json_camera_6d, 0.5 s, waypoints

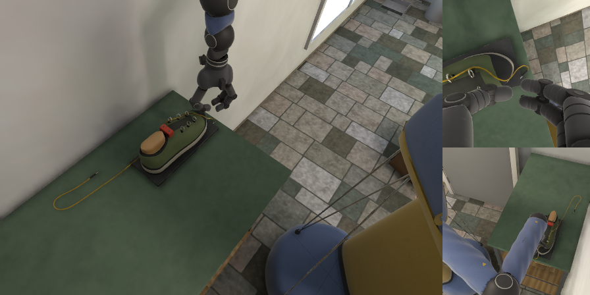R -31 -130 909, -10 59 80, 87 -33 36, 11, tips 0 -17 158, 15 16 160, -15 16 160. Base. Camera 792, 5 -54 -84
{"arm": {"position": [-0.031, -0.130, 0.909], "rotation": [-0.478, -0.736, 0.479, 0.873, -0.335, 0.355], "gripper": 0.011, "thumb": [0.000, -0.017, 0.158], "index": [0.015, 0.016, 0.160], "middle": [-0.015, 0.016, 0.160]}, "base": [0.000, 0.000, 0.000]}

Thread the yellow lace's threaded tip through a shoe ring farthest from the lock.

{"arm": {"position": [-0.020, -0.133, 0.933], "rotation": [-0.969, -0.247, 0.032, 0.211, -0.746, 0.632], "gripper": 0.011, "thumb": [0.000, -0.017, 0.158], "index": [0.015, 0.016, 0.160], "middle": [-0.015, 0.016, 0.160]}, "base": [0.000, 0.000, 0.000]}
